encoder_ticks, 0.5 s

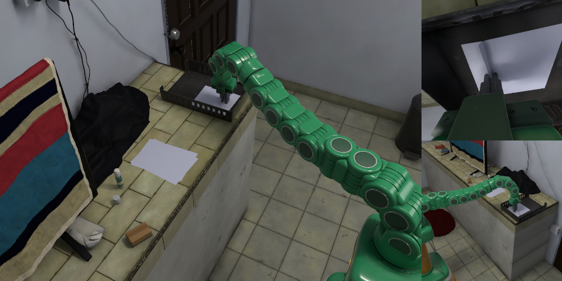R joints 14 30 5 -6 -9 37 -119, 846 -366 19, 0 -15 -99, 100 2 0, 6. Camera 255 867 1132, 34 -62 -71, -88 -47 -1
2203,2387,2109,1982,1950,2465,697,6

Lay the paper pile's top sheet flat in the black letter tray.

2198,2389,2112,1982,1947,2464,696,34
